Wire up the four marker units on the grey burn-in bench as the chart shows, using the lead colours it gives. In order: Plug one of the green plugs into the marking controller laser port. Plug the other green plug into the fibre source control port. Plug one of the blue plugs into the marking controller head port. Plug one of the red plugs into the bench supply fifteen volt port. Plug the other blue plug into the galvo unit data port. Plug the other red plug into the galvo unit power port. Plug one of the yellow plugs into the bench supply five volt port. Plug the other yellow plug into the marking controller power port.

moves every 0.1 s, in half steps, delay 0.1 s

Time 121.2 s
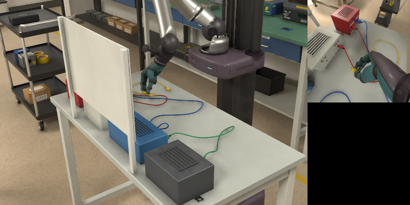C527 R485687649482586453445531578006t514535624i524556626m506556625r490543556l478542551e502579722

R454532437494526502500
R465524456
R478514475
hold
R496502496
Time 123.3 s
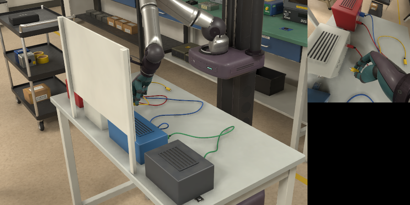C527 R474692637488590458460534585006t514535624i524556626m506556625r490543556l478542551e492591710

R471502490519490457500
R476502493516492465500
R482502495512494475500
R488500495507496482500
R494500498
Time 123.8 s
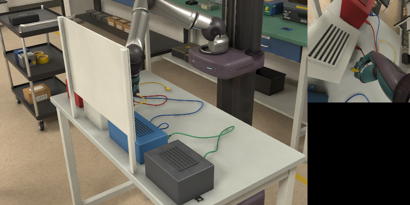C527 R469693635515594470464534587006t514535624i524556626m506556625r490543556l478542551e488599707

R498500500502498496500
hold
hold
R502498502500500500500
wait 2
R494498498500502500500
R487498491
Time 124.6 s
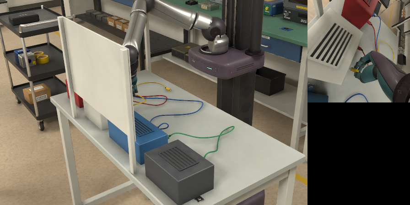C527 R468693635520594472464534587006t514535624i524556626m506556625r490543556l478542551e487601706

R485498489
R487498491500502498500
R488498493
R490498493
R492498496
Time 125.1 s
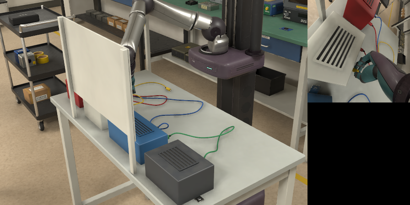C527 R466693633520594472465534588006t514535624i523555626m506556625r490543556l478542551e487602704

R494498498500500502500
hold
hold
hold
R494498496t504523491i498488495m500490495
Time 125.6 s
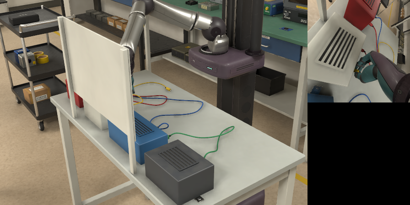C527 R465693633520594472466533588006t513535624i523555626m506556625r490543556l478542551e486603703

R489498491t505526489i497486494m500489494
R485498487
R483496485m499488494
R483496483t506525490
R483496483
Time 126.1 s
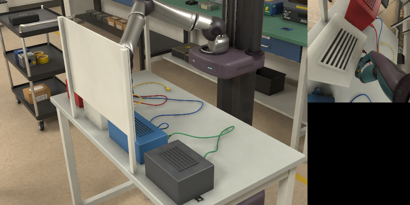C527 R463693632521594473466533588005t512537624i523556626m507557625r490543556l478542551e486603702

Ri498485494m499486493
R489496489
R493496492
R496496496
hold
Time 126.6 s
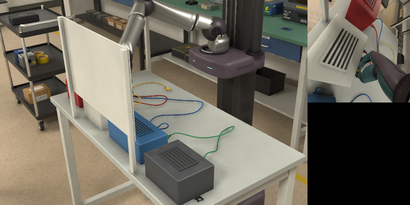C527 R463693632521594473466533588005t512537624i524556626m507558625r490543556l478542551e486604701

hold
Rt505525490m498487494
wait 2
R500496498
R504496502
R506496504
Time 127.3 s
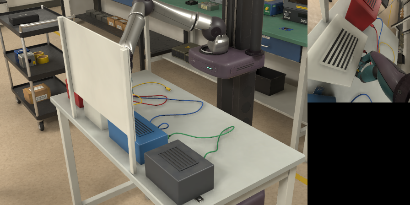C527 R463693632521594473466533588005t512537624i524556626m506558626r490543556l478542551e486604702

R508496504
hold
R506498504
hold
hold
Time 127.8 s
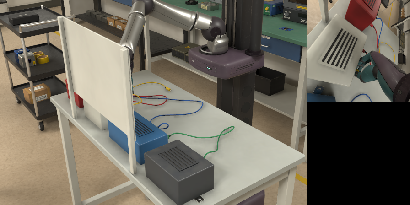C527 R464693632520594472465533588005t514537624i525556626m507557625r490543556l478542551e486603703

Rt504523491i496487495m499489495r500500501l501499500
Rt502511496i498496497m499497497r500500503l501498502
Rt501497499i499506499m500506499r500498508l501498506
Rt501492500i500509499m500509500r500499506l501498507
Rt501491500i500510500m500509501r500499503l500499505
Rt500493501i500506500m500505501r500500502
Rt500498500i500502500m500501500r500500502l500500502
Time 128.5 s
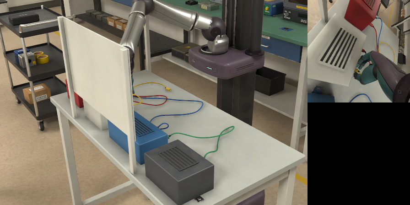C527 R464693632520594472465534588016t515532624i524563625m506564625r490541563l479539557e486602703

Ri500499500r500500502
R502496502r500500502
R500492504r500499501e498504504
R509470511501498510500
R525440524504494528500
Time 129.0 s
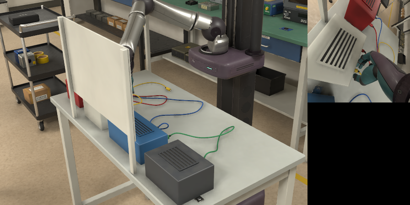C527 R464692632520594472465534588023t515528624i524566625m506566625r490540566l479539560e486602703

R544420533507490551500
R558422534510486565500
R562440528510486569500
R557458522510488561500
R545472515507490549500
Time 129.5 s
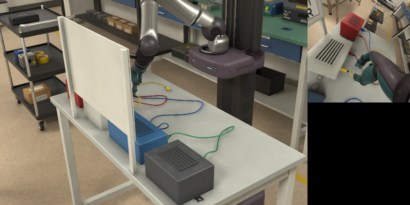C527 R472680638487597477450514586023t515528624i524566625m506566625r490540566l479539560e495586705

R531482512506494534500
R520490507503496522500
hold
R506498502
hold
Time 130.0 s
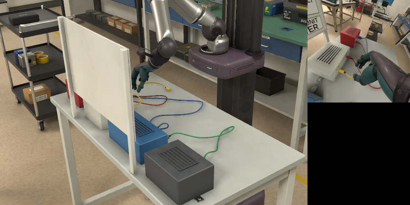C527 R476677640469593479446501584023t515528624i524566625m506566625r490540566l479539560e501579699

R502498502
hold
B500501500
B500507500
B500520500
B501536500
B502549500
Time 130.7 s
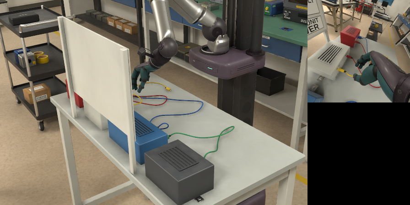C527 R477676638469593479446501584023t515528624i524566625m506566625r490540566l479539560e503579697

B502558500
B502563500
B502564500
B502561500
B502554500
